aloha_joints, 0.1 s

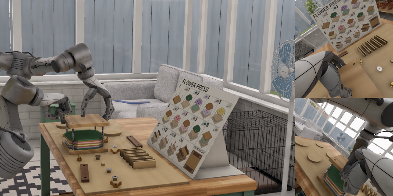R joints 41 29 -67 126 -7 -81 68, 561 8 119, 39 18 -90, 85 32 43, 0, tips 23 48 87, 19 49 134, 7 47 80, -11 43 71. L joints 64 31 -57 98 51 -90 75, 678 6 132, -25 -9 -96, -97 -2 25, 71, tips 12 -8 134, 25 -95 135, 6 -95 136, -11 -95 131. Torso joints 738. Base. Camera 274 -1629 526, 34 92 -19, 94 -34 3
[1.122, 0.537, -0.988, 1.716, 0.895, -1.577, 1.303, 0.69, 0.012, -0.008, 0.134, 0.025, -0.095, 0.135, 0.006, -0.095, 0.136, -0.011, -0.095, 0.131, 0.712, 0.503, -1.161, 2.198, -0.122, -1.407, 1.183, 0.00, 0.023, 0.048, 0.087, 0.019, 0.049, 0.134, 0.007, 0.047, 0.080, -0.011, 0.043, 0.071, 0.738, 0.000, 0.000, 0.000]

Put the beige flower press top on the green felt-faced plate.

[1.125, 0.526, -1.000, 1.705, 0.894, -1.586, 1.303, 0.54, 0.011, -0.007, 0.134, 0.025, -0.089, 0.136, 0.006, -0.087, 0.135, -0.011, -0.093, 0.131, 0.699, 0.503, -1.156, 2.186, -0.130, -1.388, 1.193, 0.00, 0.023, 0.048, 0.086, 0.016, 0.066, 0.138, 0.007, 0.047, 0.081, -0.011, 0.043, 0.072, 0.738, 0.000, 0.000, 0.000]
